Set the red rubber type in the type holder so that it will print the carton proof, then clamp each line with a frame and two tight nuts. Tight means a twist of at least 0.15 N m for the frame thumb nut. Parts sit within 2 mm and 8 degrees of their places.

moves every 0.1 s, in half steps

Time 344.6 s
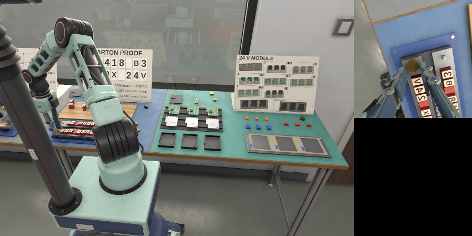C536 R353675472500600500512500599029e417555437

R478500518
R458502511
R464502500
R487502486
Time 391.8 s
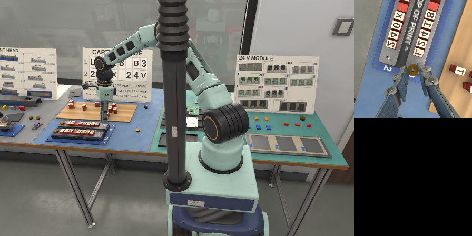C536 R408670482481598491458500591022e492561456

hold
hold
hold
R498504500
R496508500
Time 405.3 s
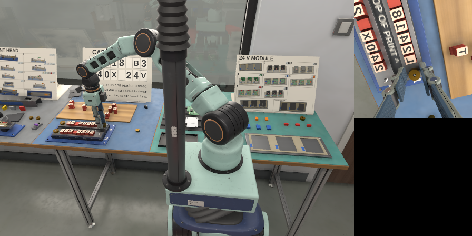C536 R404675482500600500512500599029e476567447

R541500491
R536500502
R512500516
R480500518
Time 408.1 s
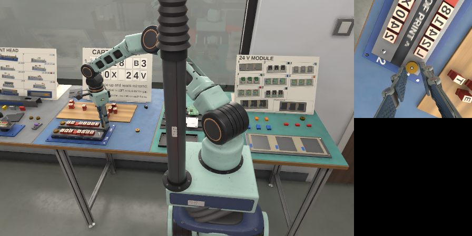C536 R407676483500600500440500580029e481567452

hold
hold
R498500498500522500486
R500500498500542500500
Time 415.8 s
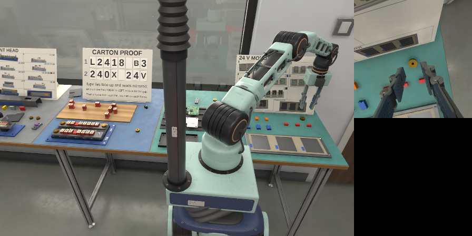C536 R659667498500600500599500488035e592571447

R500502500
R499508494
R495516489
R497532492
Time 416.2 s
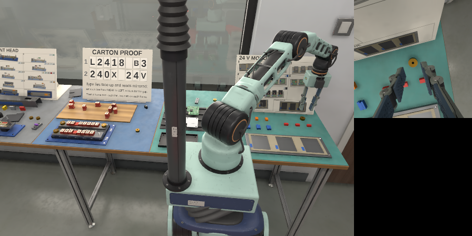C536 R659668497500600500599500488035e592571446

R498546498
R502554500
R500550500
R500538500
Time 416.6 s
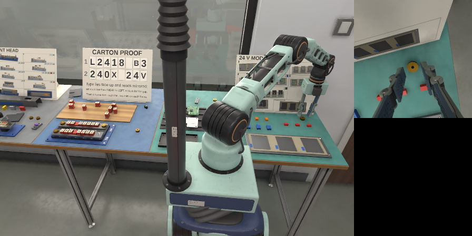C536 R659679496500600500599500488035e594575447

R500524500500498500480
R500510500
hold
hold
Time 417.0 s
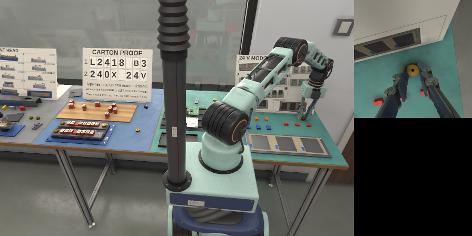C536 R659682496500600500599500489023e594577448

hold
hold
R500498500
R500482500500500500490
R500458500
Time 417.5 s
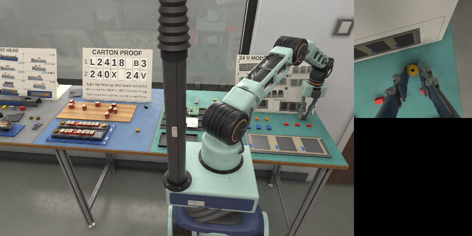C536 R659680496500600500599500488022e594576448

R500426500
R498404500
R490394499500498500500
R474404497500494500500
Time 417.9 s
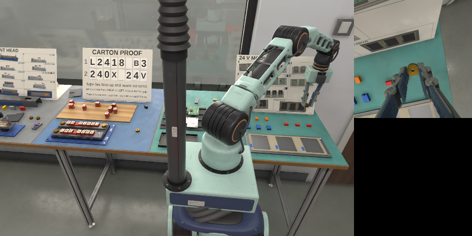C536 R657659496500600501599500490022e590566445

R442434493498486500500
R411462490498480502500
R389484487498474502500
R381496484498472500500
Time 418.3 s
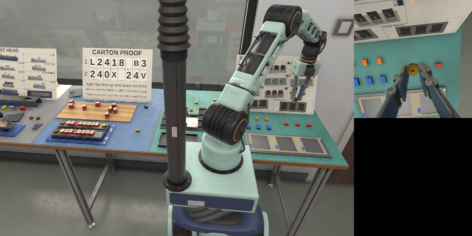C536 R637652494501600500600499506022e578549440

R377500484500470502500
R373500485500470502500
R373500483498470502500
R375500485498470502500
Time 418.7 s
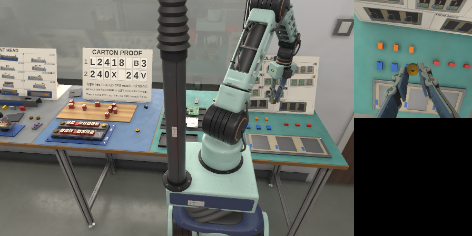C536 R609652491501600500596499529022e564536433

R377500486498470502500
R375500485500470502500
R373500485500470502500
R373500485498470502500
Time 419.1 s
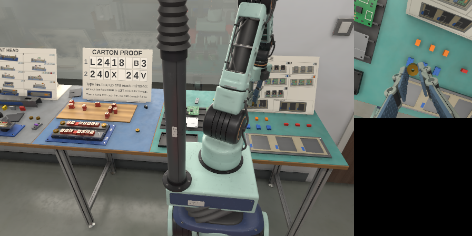C536 R585652488501600501588499547022e552528425

R375500485498470502500
R375500485500470502500
R375500483500468502500
R375500483500470502500
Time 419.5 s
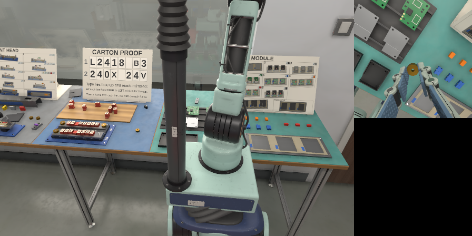C536 R555652484501600500573499569022e542524419

R373500485500470502500
R375500485498470502500
R375500485498470502500
R375500485500470502500
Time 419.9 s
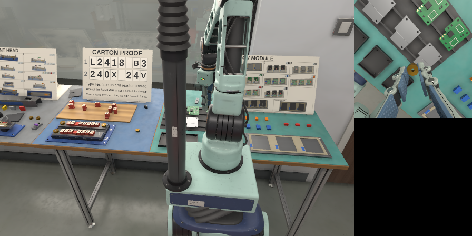C536 R527652481501600500555500583022e535523416

R373500485500470502500
R373500485500470502500
R375500485500470502500
R375500485500470502500
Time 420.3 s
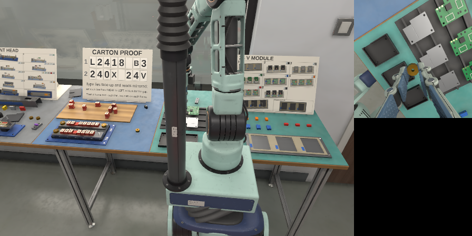C536 R500652477501600500535500594022e529523417

R373500485500470502500
R375500485500470502500
R375500485500470502500
R375500485500470502500
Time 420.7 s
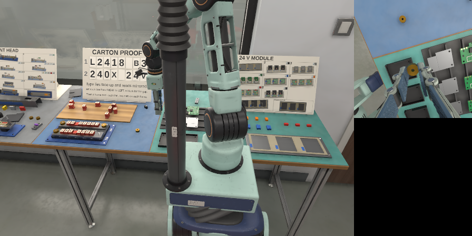C536 R472652474501600500513500599022e522526425

R375500485500470502500
R375500483500470502500
R375500483500470502500
R373500483502470502500
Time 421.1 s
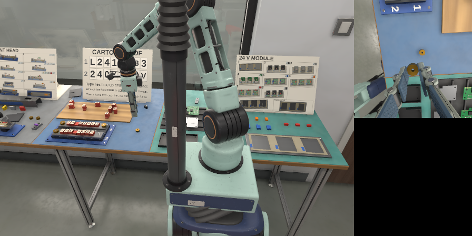C536 R445652471501600499490501599022e510533434

R373500485502470502500
R375498485500470502500
R377500486500470502500
R385506485502472502500
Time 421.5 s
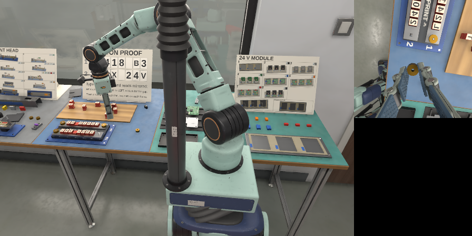C536 R417652468501600499467501594022e494544440

R405522487502476502500
R432542492502484502500
R464564498500492504500
R488574501
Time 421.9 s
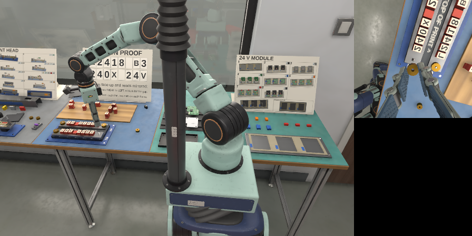C536 R405661466501600500458501591022e482555443

R500562500
R502540500
R502516500
R502504500
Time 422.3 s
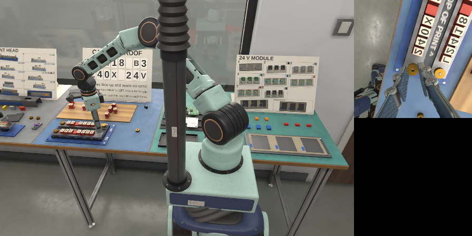C536 R405670466500600500458500591022e480559445

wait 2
R500502500
R500506500
R500508500
R498508500
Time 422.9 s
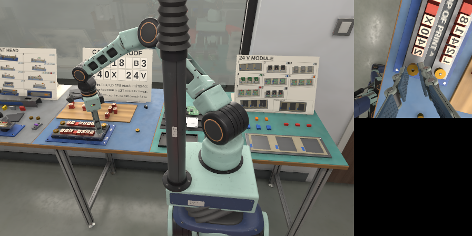C536 R405671466500600500458500591022e480559445

R498506500
R498506500
R498504500
R498504500
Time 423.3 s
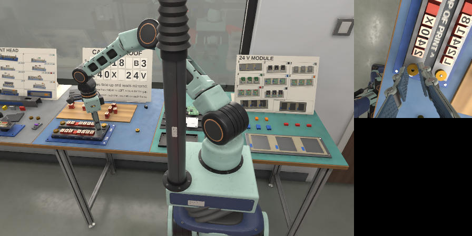C536 R405672466500600500458500591022e479560445

R498504500
R500506500
R500506500
R500506500
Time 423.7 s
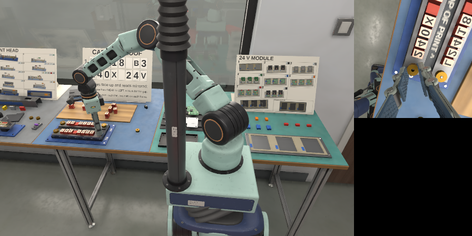C536 R404674466500600500458500591022e479561445

R500506500
hold
hold
R502502498500546500500
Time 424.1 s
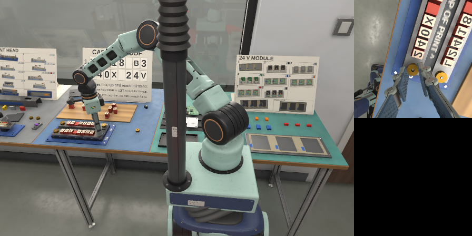C536 R404674466500600500462500592022e479561446

R502502498500592500500
R502502498500608500500
R500502498500610500500
R500502498500612500500
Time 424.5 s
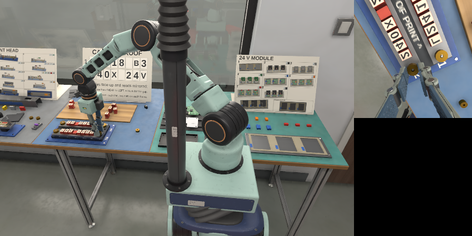C536 R404674466500600500541500591022e475559440

R500502498500598500510
R500502498500528500506
R500502500500454500500
R500502502500416500500
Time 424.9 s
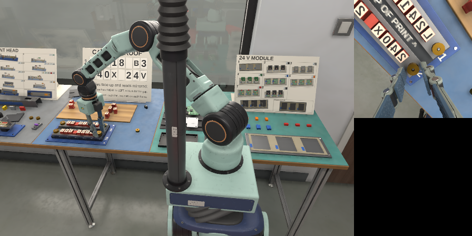C536 R405675465500600500553500585032e474558438

R498502502500410500500
R498500502500442500500
R500500502500478500500
hold
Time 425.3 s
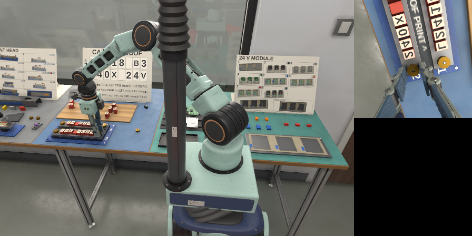C536 R404675466500600500512500599028e476559441

hold
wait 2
R489500495
R483500492
R507500491
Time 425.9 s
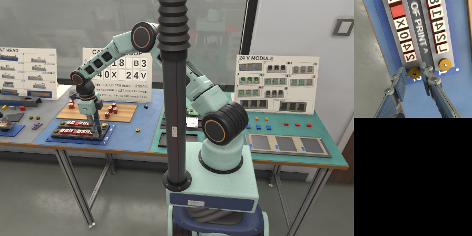C536 R403675465500600500512500599029e475560441

R533500490500500500500
R534500500
R513500512
R480500518
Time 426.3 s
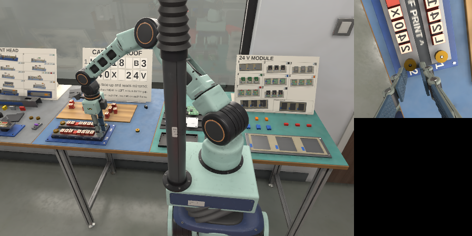C536 R407675466500600500512500599029e478557441

R459500509
R464500498
R490500485
R520500482
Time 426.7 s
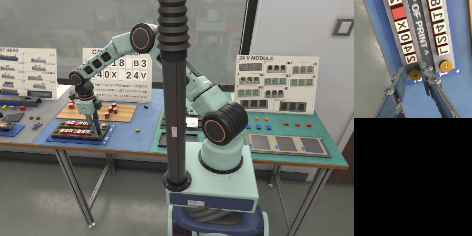C536 R402675465500600500512500599029e474561441

R541498491
R536500500
R513500514
R478500518
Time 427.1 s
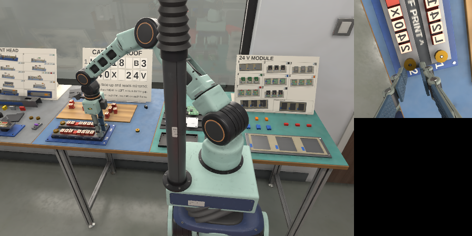C536 R408675466500600500512500599028e478557441

R459500509
R464500498
R488500484
R520500482
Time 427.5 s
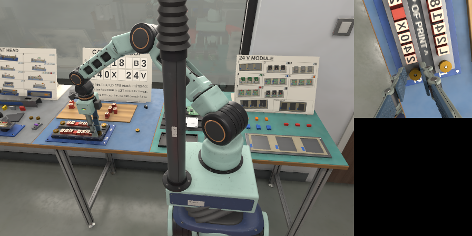C536 R402675465500600501512499599030e474561441

R542500489
R534500500
R513500514
R480500518
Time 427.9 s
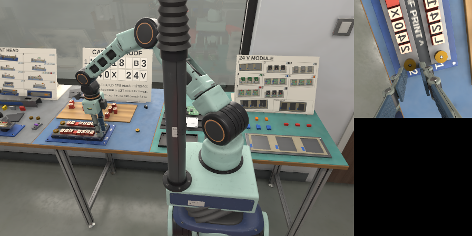C536 R407675466500600500512500599029e478557441

R459500509
R464500498
R489500487
R522500480
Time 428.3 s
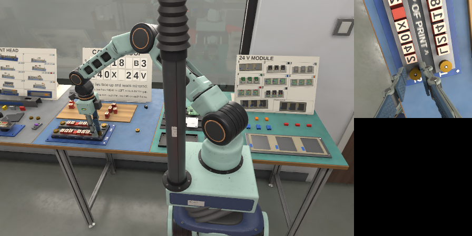C536 R402675465500600500512500599029e474561441

R541500491
R534500500
R511500513
R480500518
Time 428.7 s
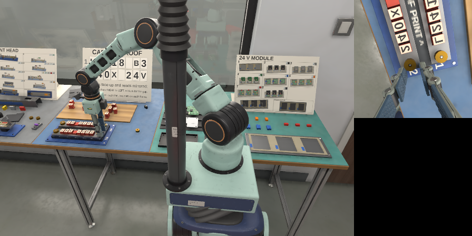C536 R407675466500600500512500599028e478557441

R459500509
R464500498
R487500486
R520500482
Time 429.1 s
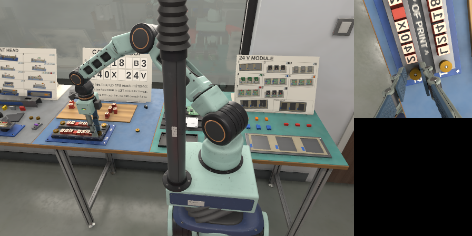C536 R402675465500600500512500599029e474561441

R541500491
R536500500
R513498514
R480500518
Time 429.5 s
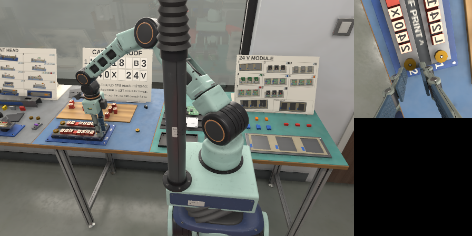C536 R407675466500600500512500599029e478557441

R459502509
R464500498
R488500484
R520500482
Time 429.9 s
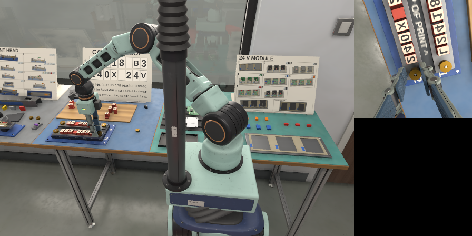C536 R402675466500600500512500599029e474561441

R542500489
R534500500
R513500514
R480500518
